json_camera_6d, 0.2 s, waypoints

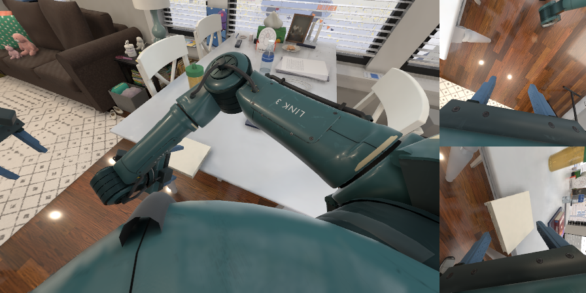R -144 54 506, 32 -11 94, 28 -94 -20, 96. L -475 35 380, 0 63 77, -14 77 -63, 68. Camera 473, 0 -63 -78
{"right": {"position": [-0.144, 0.054, 0.506], "rotation": [-0.906, -0.327, 0.270, 0.278, -0.939, -0.204], "gripper": 0.096}, "left": {"position": [-0.475, 0.035, 0.380], "rotation": [0.991, 0.103, -0.090, -0.137, 0.766, -0.628], "gripper": 0.068}}

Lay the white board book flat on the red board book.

{"right": {"position": [-0.144, 0.056, 0.509], "rotation": [-0.907, -0.326, 0.268, 0.278, -0.939, -0.202], "gripper": 0.096}, "left": {"position": [-0.475, 0.035, 0.380], "rotation": [0.991, 0.102, -0.090, -0.136, 0.766, -0.628], "gripper": 0.068}}
